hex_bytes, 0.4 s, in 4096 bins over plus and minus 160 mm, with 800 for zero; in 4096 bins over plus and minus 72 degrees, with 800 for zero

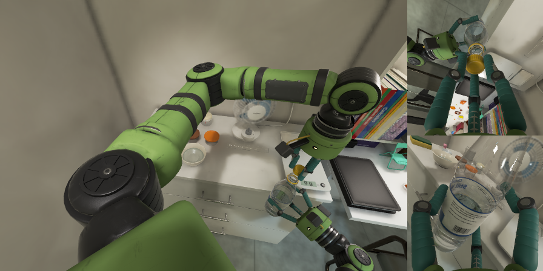R 254 549 280, -56 0 83, 41 -86 29, 83. L 253 385 262, 0 100 0, -71 0 71, 30. Camera 662, 0 71 71, 100 0 0

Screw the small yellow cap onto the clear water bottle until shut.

80080080080080080042B8038097FE805801363CC1
